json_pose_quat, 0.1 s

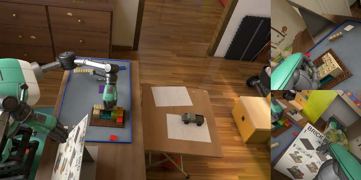R 421 -207 1033, 0 0 -100, 100 0 0, 96, tips 15 -12 123, 21 106 124, 4 106 125, -13 107 122, -28 104 102. L 625 106 834, 1 -8 -100, 4 100 -8, 0, tips 17 -41 104, 19 -51 106, 7 -44 70, -10 -40 61, -21 -40 56. Base. Camera 648 -717 1821, 10 70 -71, 99 -3 11
{"right": {"position": [0.421, -0.207, 1.033], "rotation": [0.000, 0.707, 0.707, 0.001], "gripper": 0.096, "thumb": [0.015, -0.012, 0.123], "index": [0.021, 0.106, 0.124], "middle": [0.004, 0.106, 0.125], "ring": [-0.013, 0.107, 0.122], "little": [-0.028, 0.104, 0.102]}, "left": {"position": [0.625, 0.106, 0.834], "rotation": [0.006, 0.018, 0.999, -0.041], "gripper": 0.000, "thumb": [0.017, -0.041, 0.104], "index": [0.019, -0.051, 0.106], "middle": [0.007, -0.044, 0.070], "ring": [-0.010, -0.040, 0.061], "little": [-0.021, -0.040, 0.056]}, "base": [0.000, 0.000, 0.000]}

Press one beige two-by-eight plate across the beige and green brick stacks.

{"right": {"position": [0.423, -0.206, 1.032], "rotation": [0.000, 0.707, 0.707, 0.000]}, "left": {"position": [0.625, 0.108, 0.816], "rotation": [-0.002, 0.018, 1.000, 0.006], "thumb": [0.020, -0.057, 0.095], "index": [0.023, -0.034, 0.095], "middle": [0.007, -0.044, 0.067], "ring": [-0.010, -0.040, 0.060], "little": [-0.021, -0.040, 0.054]}}
